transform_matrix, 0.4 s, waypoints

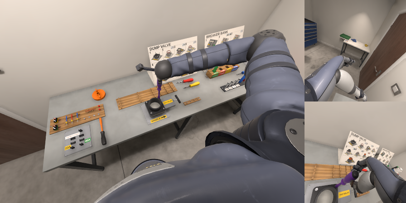R 519 -242 1126, 8 -2 -100, 84 -54 8, 19, tips 14 30 124, 25 66 126, 6 63 125, -11 43 56, -22 42 51. L 398 404 1463, 74 40 -54, 48 -88 0, 96, tips 15 12 123, 21 -106 124, 4 -106 125, -13 -107 122, -28 -104 102. Base. Head -22 57. Camera 114 -26 1613, 50 -21 -84, -38 -93 0
right matrix: 0.542 0.836 0.083 0.519 0.840 -0.542 -0.020 -0.242 0.028 0.080 -0.996 1.126; gripper: 0.019; thumb: 0.014 0.030 0.124; index: 0.025 0.066 0.126; middle: 0.006 0.063 0.125; ring: -0.011 0.043 0.056; little: -0.022 0.042 0.051
left matrix: 0.474 0.479 0.739 0.398 0.259 -0.878 0.403 0.404 0.842 0.000 -0.540 1.463; gripper: 0.096; thumb: 0.015 0.012 0.123; index: 0.021 -0.106 0.124; middle: 0.004 -0.106 0.125; ring: -0.013 -0.107 0.122; little: -0.028 -0.104 0.102
base: 0.000 0.000 0.000
head: -0.390 1.000

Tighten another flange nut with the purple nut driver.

right matrix: -0.207 0.976 0.069 0.521 0.978 0.204 0.053 -0.244 0.037 0.078 -0.996 1.127; gripper: 0.005; thumb: 0.018 0.053 0.116; index: 0.022 0.050 0.121; middle: 0.005 0.053 0.121; ring: -0.010 0.043 0.057
left matrix: 0.474 0.479 0.739 0.398 0.258 -0.878 0.403 0.404 0.842 -0.001 -0.540 1.463
head: -0.388 0.998
